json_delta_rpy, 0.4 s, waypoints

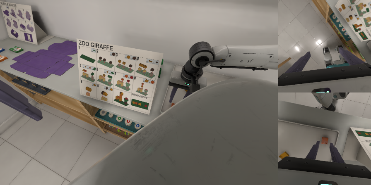R 249 -372 59, 0 -1 -100, 84 54 0, 45. L 346 138 295, 0 0 -100, 0 -100 0, 128. Base. Head -37 52. Camera 130 -45 499, 49 -37 -78, -60 -80 0

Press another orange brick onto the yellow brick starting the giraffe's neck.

{"right": {"position": {"x": -1.2, "y": 1.5, "z": -9.2}, "rotation": {"roll": 0.2, "pitch": 0.2, "yaw": 0.6}}, "left": {"position": {"x": 0.0, "y": 0.0, "z": -0.4}}, "head": {"pan": 0.1, "tilt": 0.0}}
